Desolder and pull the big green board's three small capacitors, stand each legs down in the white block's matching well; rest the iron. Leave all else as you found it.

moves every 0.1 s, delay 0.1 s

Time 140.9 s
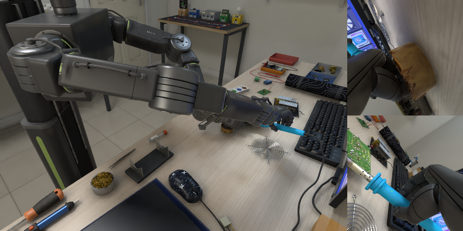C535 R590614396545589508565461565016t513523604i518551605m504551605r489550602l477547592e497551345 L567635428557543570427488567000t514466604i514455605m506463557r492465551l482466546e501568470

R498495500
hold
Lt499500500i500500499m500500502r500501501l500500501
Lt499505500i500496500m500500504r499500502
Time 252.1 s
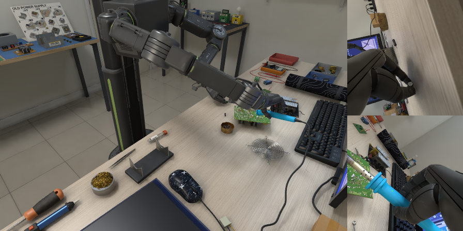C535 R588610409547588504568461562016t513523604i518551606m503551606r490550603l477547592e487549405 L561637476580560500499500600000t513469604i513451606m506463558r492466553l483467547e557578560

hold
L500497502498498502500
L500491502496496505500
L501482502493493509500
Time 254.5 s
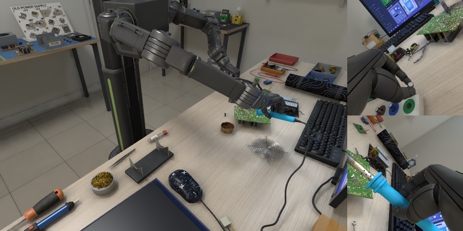C535 R588610409547588504568461563016t513523605i518551606m503551605r490549603l477547592e487549405 L574624494510596472424525560000t513470605i513452606m506463557r492465550l482466546e551569594

L510500516486487517500
L509503513487487517500
L507506510487488517500
L505510507487488516500
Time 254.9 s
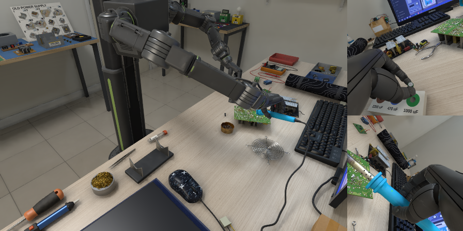C535 R588610409547588504568461563016t513523605i518551606m503551605r490549603l477547592e487549405 L578624499495590457411516543000t513470605i513452606m506463557r492465550l482466546e547567600

L502513505488489515500
L501513504490490513500
L500511502492492510500
L499507501495495506500
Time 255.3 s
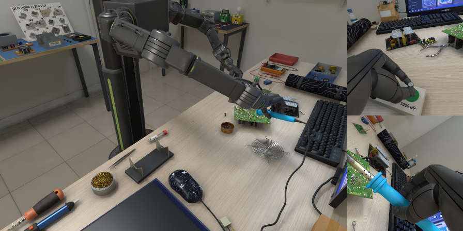C535 R588610409547588504568461563016t513523605i518551606m503551605r490549603l477547592e487549405 L579628500487582445405506531000t513470605i513452606m506463557r492465550l482466546e545570601

L499504501
L499501500e503498498
Le503497498
hold
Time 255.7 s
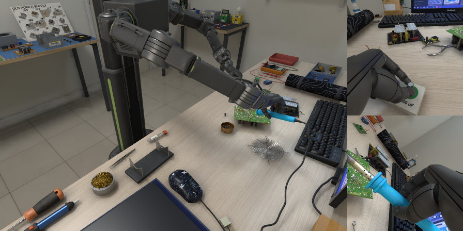C535 R588610409547588504568461563016t513523605i518551606m503551605r490549603l477547592e487549405 L579629500486580442404503528000t513470605i513452606m506463557r492465550l482466546e545570601

hold
hold
hold
hold
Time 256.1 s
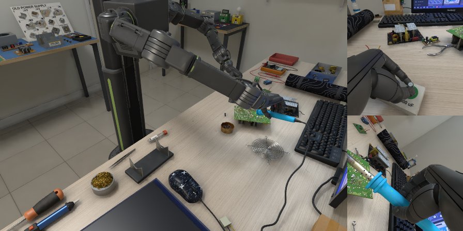C535 R588610409547588504568461563016t513523605i518551606m503551605r490549603l477547592e487549405 L579629500486580442404503528000t513470605i513452606m506463557r492465550l482466546e545570601

hold
hold
hold
L499499500501500503500
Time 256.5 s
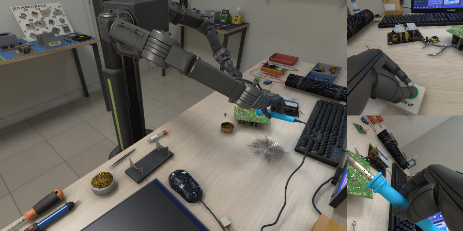C535 R588610409547588504568461563016t513523605i518551606m503551605r490549603l477547592e487549405 L579629500486580442404503528000t513470605i513452606m506463557r492465550l482466546e545570601

L500500500501500504500
L500501500501500504500
hold
hold
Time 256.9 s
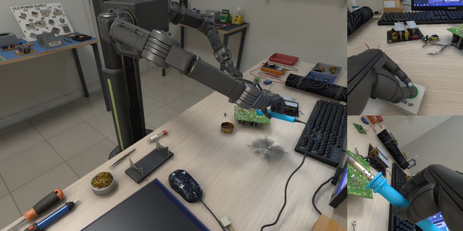C535 R588610409547588504568461563016t513523605i518551606m503551605r490549603l477547592e487549405 L579630500483580442404500528000t513470605i513452606m506463557r492465550l482466546e546569600

hold
hold
Rt497514495r500498499 L499500500
hold
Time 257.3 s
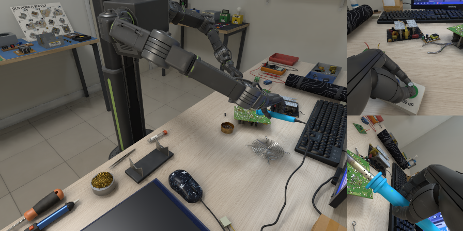C535 R588610409547588504568461563016t513523605i518551606m503551605r490549603l477547592e487549405 L579630500482580442404499528000t513470605i513452606m506463557r492465550l482466546e546569600

L499502500
L499503500
L499504500
L499504500
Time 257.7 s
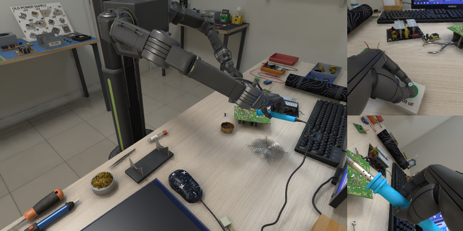C535 R588610409547588504568461563016t512523604i518551606m503551605r489550602l477547592e487549405 L579630500482580442404499528000t513470605i513452606m506463557r492465550l482466546e546569600

L499504500
L499504500
hold
hold
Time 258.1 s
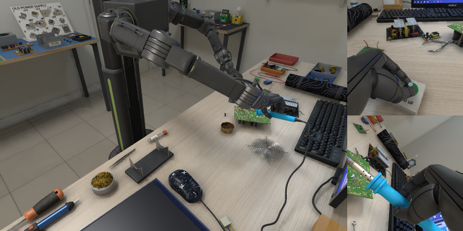C535 R588610409547588504568461563016t512523604i518551606m503551605r489550602l477547592e487549405 L579632500482580442404499528000t513470605i513452606m506463557r492465550l482466546e546570600

hold
Rt499514496r500498499 Lt501496499i501504499
Lt500499500i500501500
Lt500501500i500499500
